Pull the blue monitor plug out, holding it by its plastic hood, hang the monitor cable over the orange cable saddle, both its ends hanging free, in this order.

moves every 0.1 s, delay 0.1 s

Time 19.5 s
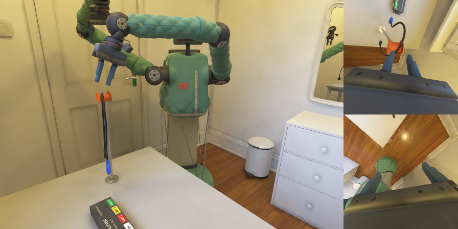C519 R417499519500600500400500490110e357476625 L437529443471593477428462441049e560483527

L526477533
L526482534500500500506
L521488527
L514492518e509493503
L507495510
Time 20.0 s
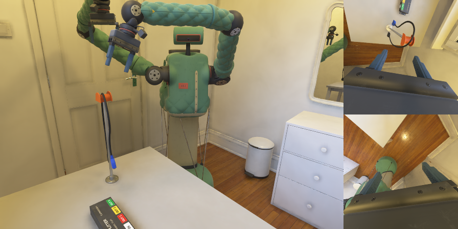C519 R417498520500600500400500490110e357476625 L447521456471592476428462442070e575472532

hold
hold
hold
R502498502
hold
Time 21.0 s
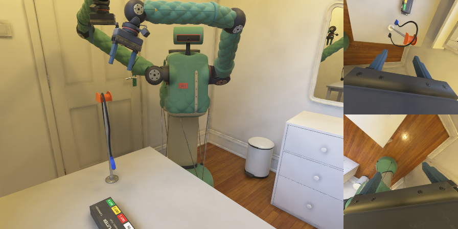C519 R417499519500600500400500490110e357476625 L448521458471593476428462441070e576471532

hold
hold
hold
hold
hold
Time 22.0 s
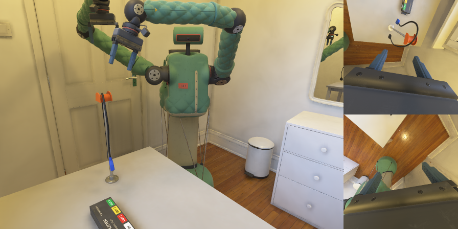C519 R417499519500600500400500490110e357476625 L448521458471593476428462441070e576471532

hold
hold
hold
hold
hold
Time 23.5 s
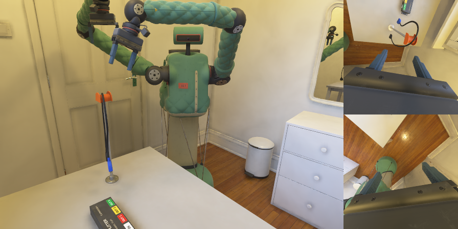C519 R417499519500600500400500490110e357476625 L448521458471593476428462441070e576471532

hold
hold
hold
hold
hold
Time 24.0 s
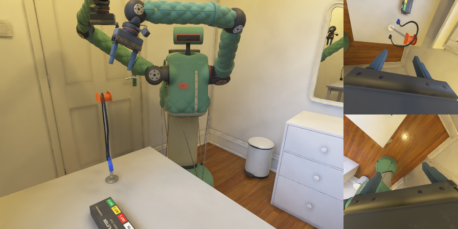C519 R417499519500600500400500490110e357476625 L448521458471593476428462441070e576471532

hold
hold
hold
hold
hold
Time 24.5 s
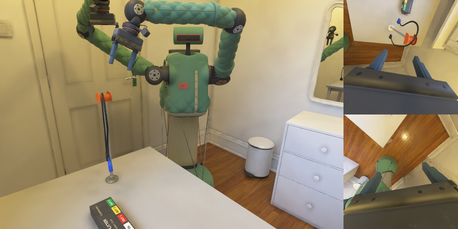C519 R417499519500600500400500490110e357476625 L448521458471593476428462441070e576471532

hold
hold
hold
hold
hold
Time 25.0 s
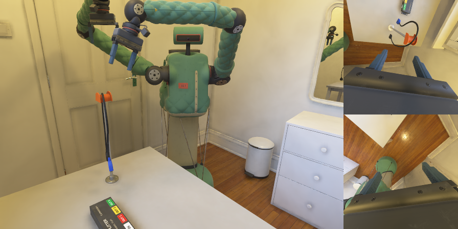C519 R417499519500600500400500490110e357476625 L448521458471593476428462441070e576471532

hold
hold
hold
hold
hold
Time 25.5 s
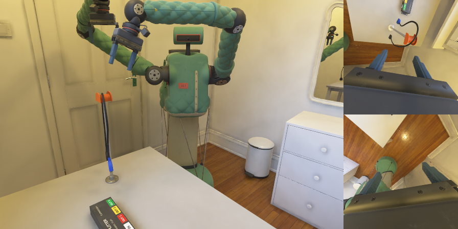C519 R417499519500600500400500490110e357476625 L448521458471593476428462441070e576471532

hold
hold
hold
hold
hold
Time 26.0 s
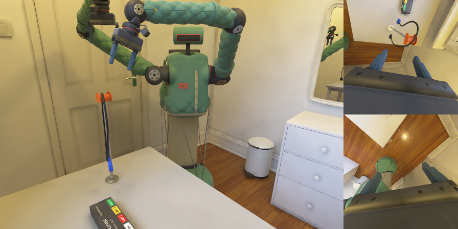C519 R417499519500600500400500490110e357476625 L448521458471593476428462441070e576471532

hold
hold
hold
hold
hold
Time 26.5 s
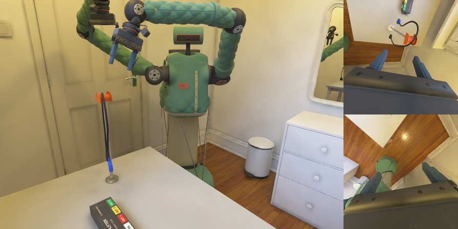C519 R417499519500600500400500490110e357476625 L448521458471593476428462441070e576471532

done
